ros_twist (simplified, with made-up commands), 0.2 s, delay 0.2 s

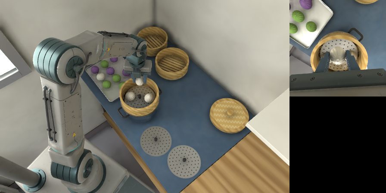R 509 59 182, 0 0 -100, 48 -88 0, 39. Camera 67 -350 1042, 38 34 -86, 59 -81 -5

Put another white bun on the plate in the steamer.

twist: {linear: {x: -0.001, y: -0.004, z: -0.117}, angular: {x: 0.00, y: 0.00, z: 0.00}}
gripper: {position: 0.038}
